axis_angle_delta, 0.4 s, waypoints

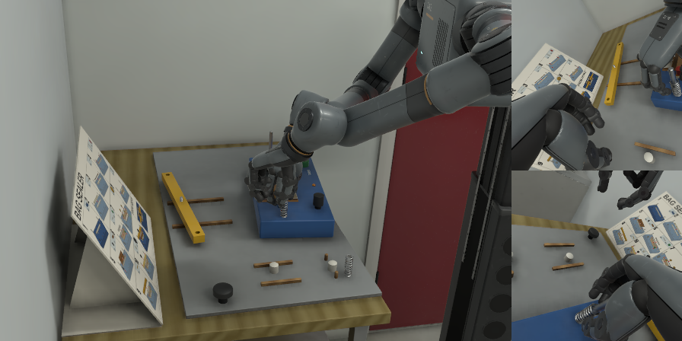R 456 83 114, -2 0 -100, 67 74 -1, 27, tips 17 25 123, 25 69 125, 6 69 125, -13 40 67. L 499 252 208, 0 0 -100, -82 57 0, 28, tips 17 -24 124, 26 -69 124, 6 -69 124, -13 -40 67. Base. Camera 591 1430 840, -4 -90 -44, -100 3 3

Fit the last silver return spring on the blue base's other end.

right position: -1.9 2.1 5.0; rotation: 0.02 -0.02 1.00 5.5; thumb: 0.0 -0.1 0.0; index: 0.0 0.0 0.0; middle: 0.0 0.0 0.0; ring: 0.0 0.0 -0.1
left position: 0.0 0.1 0.0; rotation: 0.27 -0.15 -0.95 0.2; gripper: 2.8; thumb: 0.0 0.1 0.0; index: 0.0 0.0 0.0; middle: 0.0 0.0 0.0; ring: 0.0 0.0 0.0
base: 0.0 0.0 0.0
